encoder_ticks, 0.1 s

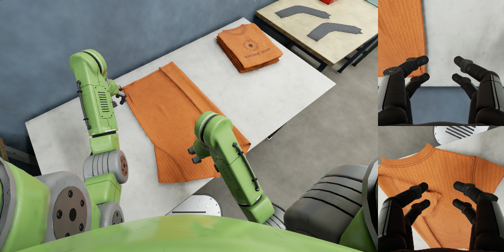R joints -34 -41 55 108 102 165 26, 303 -60 135, 9 -1 -100, -37 93 -4, 44, tips 18 -30 147, 18 30 147, -18 30 146, -18 -30 147. L joints 14 -7 56 69 122 137 57, 525 330 151, 16 13 -98, -57 82 2, 44, tips 19 30 146, 18 -30 146, -18 -30 146, -18 30 146. Torso joints 748. Base. Head 0 63. Camera 94 3 774, 45 0 -89, 0 -100 0
1657,1578,2679,3278,3203,3924,2341,44,18,-30,147,18,30,147,-18,30,146,-18,-30,147,2202,1967,2686,2838,3442,3612,2697,44,19,30,146,18,-30,146,-18,-30,146,-18,30,146,748,0,0,2048,2048,2766

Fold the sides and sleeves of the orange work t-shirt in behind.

1659,1578,2679,3279,3204,3923,2340,44,18,-30,146,18,30,147,-18,30,146,-18,-30,147,2201,1967,2687,2839,3441,3612,2698,44,19,30,146,18,-30,146,-18,-30,146,-18,30,146,748,1,33,2007,2048,2765
